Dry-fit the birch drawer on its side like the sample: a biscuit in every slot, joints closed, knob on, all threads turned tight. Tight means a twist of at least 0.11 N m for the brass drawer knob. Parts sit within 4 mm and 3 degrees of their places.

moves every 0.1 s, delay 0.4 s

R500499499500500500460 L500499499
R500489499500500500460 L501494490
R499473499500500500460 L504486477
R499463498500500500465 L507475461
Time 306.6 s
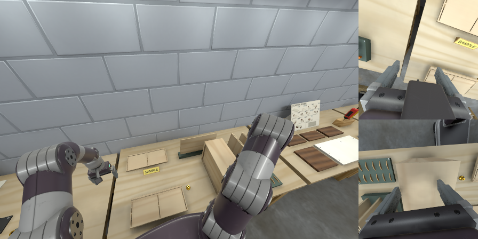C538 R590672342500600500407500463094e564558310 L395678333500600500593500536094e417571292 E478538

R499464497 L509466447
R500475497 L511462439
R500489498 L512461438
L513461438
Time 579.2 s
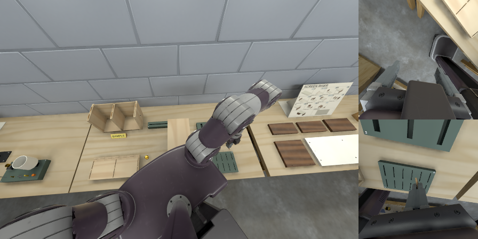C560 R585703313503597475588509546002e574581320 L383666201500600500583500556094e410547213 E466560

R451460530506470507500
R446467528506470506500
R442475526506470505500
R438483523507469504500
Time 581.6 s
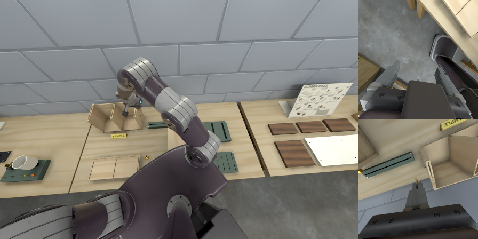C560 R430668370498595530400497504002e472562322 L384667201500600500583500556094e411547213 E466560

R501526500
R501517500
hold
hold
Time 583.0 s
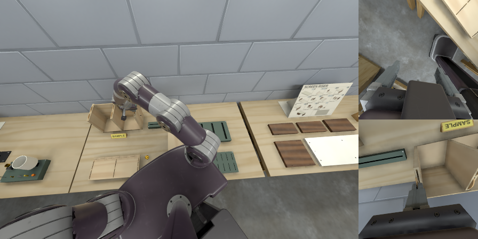C560 R421679372497594534400501491002e464576324 L384667201500600500583500556094e411547213 E466560

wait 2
R501500499
R499503497500500501500
R498506496
R499506498
R501507499
R502510500
R501512500
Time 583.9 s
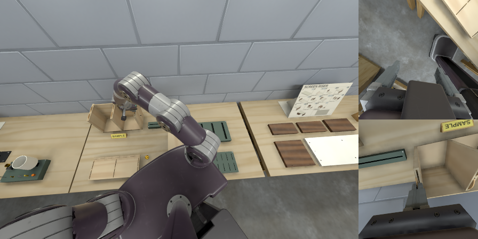C560 R421680371497594534400500491002e464576323 L384667201500600500583500556094e411547213 E466560

R501512500
R502512500
R502510500
R502509500
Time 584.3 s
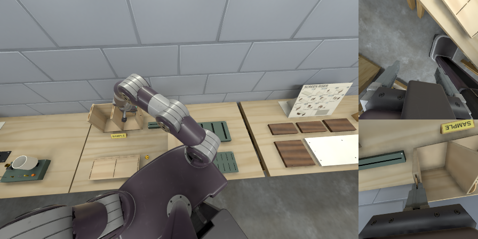C560 R420684371497594533400500491002e463579324 L384667201500600500583500556094e411547213 E466560

R503510500
R503511500
hold
R503512500
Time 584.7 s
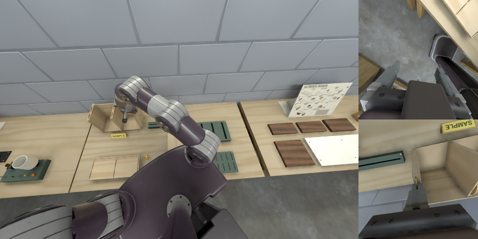C560 R419686371496594534400499491002e461581325 L384667201500600500583500556094e410547214 E466560

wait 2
R504508500
R503505500
R502502500
R501500500
hold
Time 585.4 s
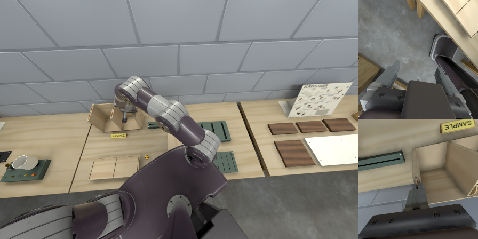C560 R419686372496594534400499491002e461581325 L384667201500600500583500556094e410547214 E466560

hold
R501500499500500500516 L501507510499503504466
R501498499 L500515520497506507500
R502487500 L500518525496507511500
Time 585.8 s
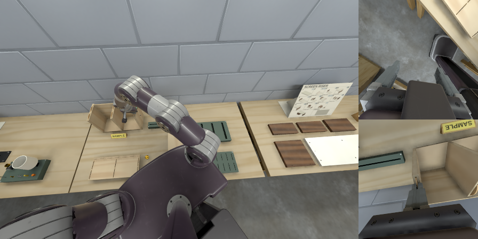C560 R420685371497594534400500491002e462580324 L384667201500600500583500556094e411547213 E466560

R503476500 L500516524496506513500
R503479499 L502510515497504510500
R503490499 L502503507
R503497499499500500481 L500500503501501502500
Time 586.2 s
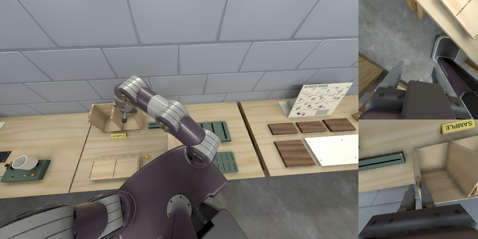C560 R420685371497594534400500491018e462580324 L384670205496600498585505553061e409548215 E466560

R506496499 L500502505501501503500
R510494499499499499500 L501505505499501505500
R513492499 L501507506498501506500
R515491499499499500500 L501506511500501507500
